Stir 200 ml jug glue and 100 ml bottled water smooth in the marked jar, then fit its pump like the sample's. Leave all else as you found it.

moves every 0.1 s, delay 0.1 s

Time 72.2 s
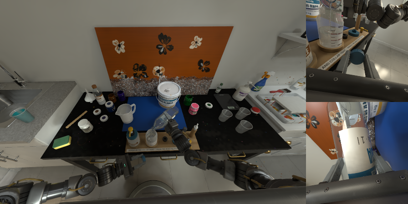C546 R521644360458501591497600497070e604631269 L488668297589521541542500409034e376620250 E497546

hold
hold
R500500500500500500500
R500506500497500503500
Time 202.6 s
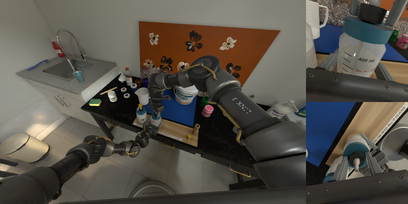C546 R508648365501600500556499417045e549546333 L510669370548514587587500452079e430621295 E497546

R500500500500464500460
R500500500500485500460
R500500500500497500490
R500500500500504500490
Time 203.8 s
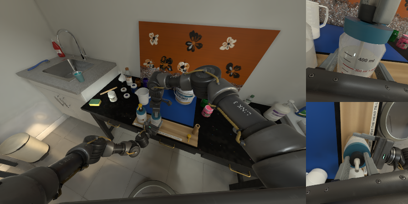C546 R508648365501600499484499401034e552554333 L510669370548514587587500452079e430621295 E497546

R500500500500557500500e501500500
R500500500500554500500
R500500500500537500500
R500500500500518500500
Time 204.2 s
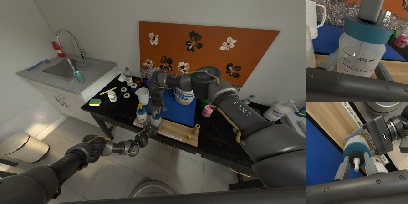C546 R508648365501600499423500436035e553555333 L511669370551514585586500448079e430620295 E497546

hold
hold
R500500500500504500516
hold
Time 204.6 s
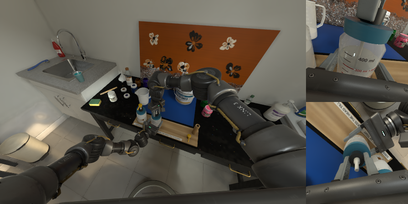C546 R508648365501600499420500440034e553556333 L511669370551514585585500448079e429620296 E497546

hold
hold
hold
R500499500
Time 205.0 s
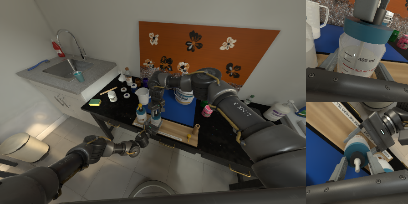C546 R508648365501600499418500443050e553557333 L510669370548514587588500452079e430621295 E497546

R500496500e500494500
R500481500e501478501
R503466498500497500500e507466502
R517464492500485500500
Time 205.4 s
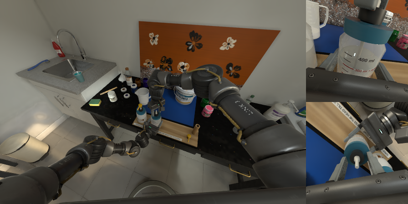C546 R508643365500600499418500443050e553553333 L510669370548514587588500452079e430621295 E497546

R532474485500471500500
R545487479500459500500
R551496476499453500500
R552505475499450500500
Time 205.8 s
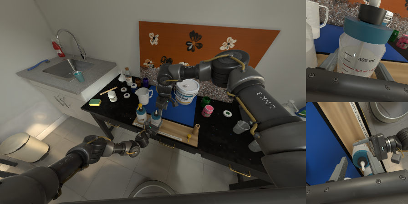C546 R518634360501600500442500419050e567541334 L510669370548514587587500452079e430621295 E497546

R551511475499450500500
R550517476500449500500
R548522477500448500500
R545527478500449500500
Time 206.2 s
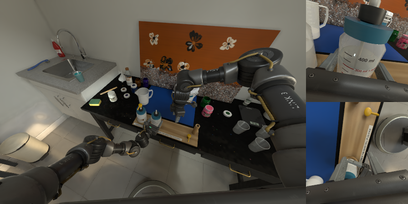C546 R541639349501600500517500402050e588539331 L510669370548514587587500451079e430621295 E497546

R543531479500450500500
R542533480500450500500e537522487
R541533480500451499500e538528485
R534528483500460499500e532525485 Le499501500
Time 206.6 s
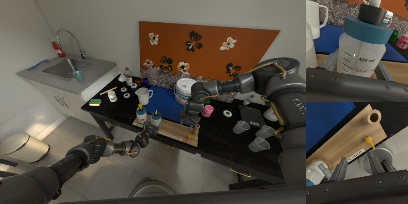C546 R559652341500600501577500436050e604545327 L510669370548514587587500451079e431621295 E497546

R525520487500470500500e525523486
R513510494500484500500e516512491
R505504498500494500500e506507496
hold
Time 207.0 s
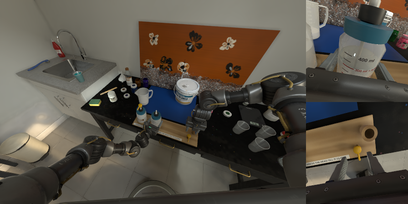C546 R567659336500600501594500467050e614554321 L510669370548514587587500452079e430621295 E497546

hold
hold
R500509499
R499519499
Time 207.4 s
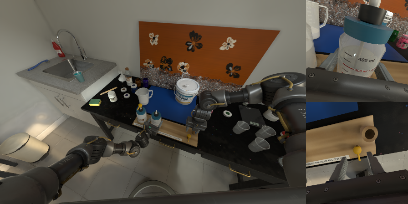C546 R567659337501600501594500467050e614554321 L510669370548514587587500452079e431621295 E497546

R499530498
R500534499
R501532499
R500523500
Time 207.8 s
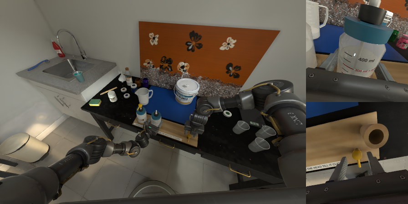C546 R567671336501600501594500467050e613562321 L510669370548514587587500452079e431621295 E497546

R499515500
R499508500
R500504500
hold
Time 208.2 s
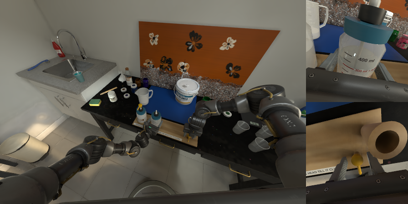C546 R567677336501600501594500467050e611567321 L510669370548514587587500452079e431621295 E497546

hold
R500499500500499500491
hold
R500499500500500500500
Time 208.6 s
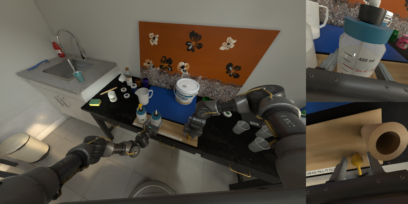C546 R567677336501600501595500468043e611567321 L510669370548514587587500452079e431621295 E497546

R500500500500501500491
hold
R500500500500500500491
hold
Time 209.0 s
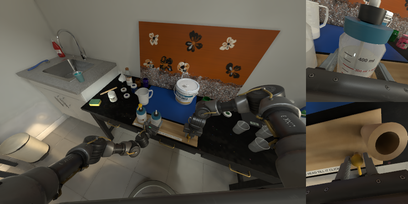C546 R567677336501600501594500467027e611567321 L510669370548514587587500452079e431621295 E497546

R500500500500500500491
hold
R500500500500500500491
R500498499
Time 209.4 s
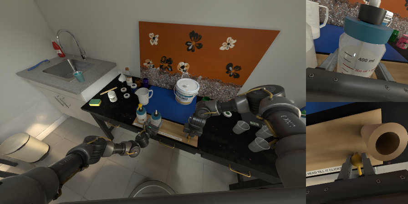C546 R567677336501600501594500467025e611567321 L510669370548514587587500452079e431621295 E497546

R500490499
R500481500e502484502
R500476500
R499477500
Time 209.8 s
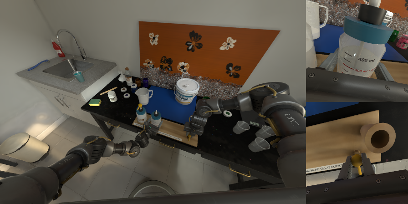C546 R567673336500600501594500467024e612564321 L510669370548514587587500452079e430621295 E497546

R499485500
R500494500
hold
hold
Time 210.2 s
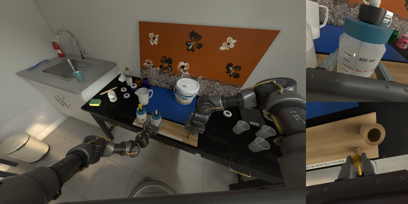C546 R567667336501600501594500467024e613559321 L510669370548514587587500452079e430621295 E497546

R493491504
R484480508
R475469512
R469462514
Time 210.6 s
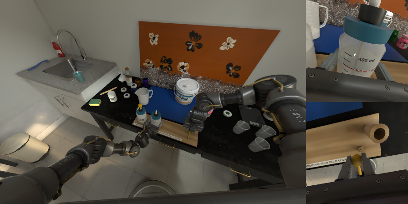C546 R563662338500600501594500467024e611557323 L510669370548514587587500452079e430621295 E497546

R466458517500501500500
R465458517
R465461517e469472511
R463462519500501499500
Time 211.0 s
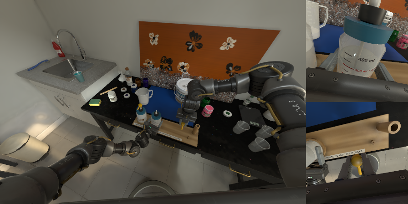C546 R550645345500600501594500466024e602548327 L510669370548514587587500452079e431621295 E497546

R460466520
R456470522500501500500
R454479523
R452486524
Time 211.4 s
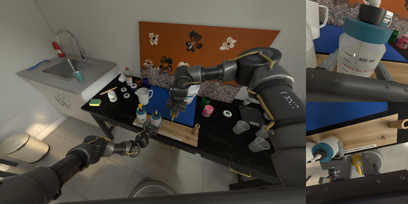C546 R533632353501600501594500465024e586538331 L510669370548514587587500451079e431621295 E497546

R450493524500501500500
R450498524
R458506521
R469511516
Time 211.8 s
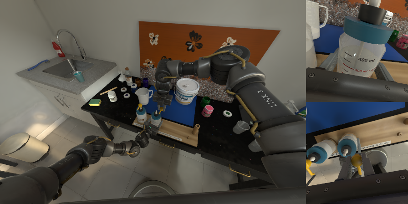C546 R514630362501600500593499464024e565538334 L510669370548514587587500451079e431621295 E497546

R484509509
hold
hold
hold
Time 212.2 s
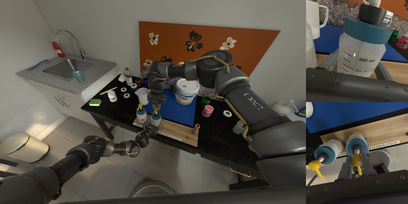C546 R508633366501600501593500464024e554541333 L510669370548514587587500452079e431621295 E497546

hold
R499504500
R500508499
R500509499
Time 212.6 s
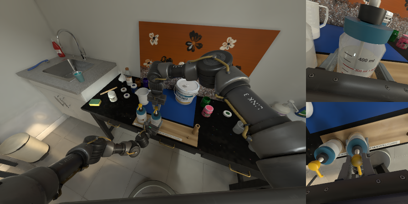C546 R508634366501600501593500464024e555542333 L510669370548514587587500452079e431621295 E497546

R500507500
R500507500
R500507500
R500508500
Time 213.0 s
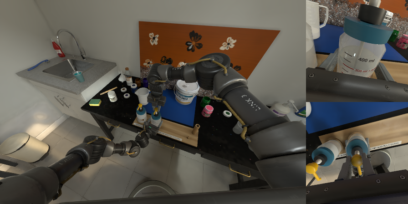C546 R508636366501600501593500464024e554544333 L510669370548514587587500452079e431621295 E497546

R500509500
R500510500
R500512500
R501514500
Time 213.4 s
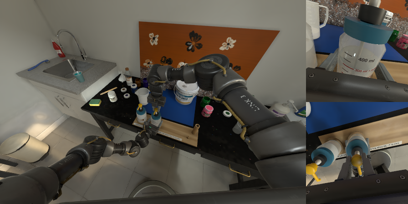C546 R507637366501600501593500464024e554545334 L510669371548514587587500452079e431621295 E497546

R501515500
hold
hold
R500514500
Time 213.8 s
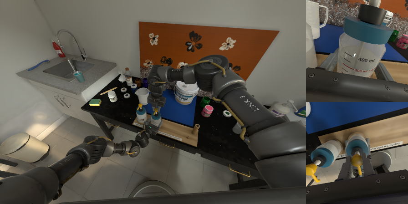C546 R508638366501600501593500464024e554545334 L510669371548514587587500452079e431621295 E497546

R500514500
R501515500
hold
hold
